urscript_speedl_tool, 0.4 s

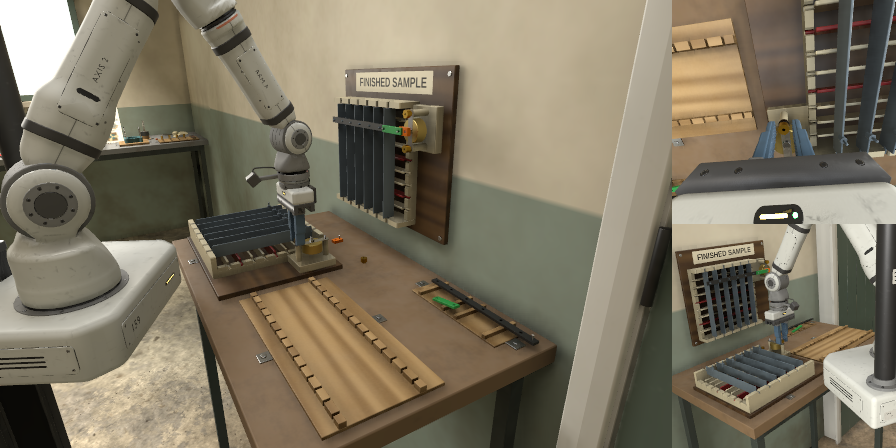R -97 347 866, 0 100 0, -44 0 90, 23. Base. Camera 423, -1 34 94, 100 3 0

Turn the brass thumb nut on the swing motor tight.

speedl(in_tool([0.000, 0.001, 0.001, 0.00, 0.00, 1.27]), a=5)
rq_move(226)
set_base([0.000, 0.000, 0.000])
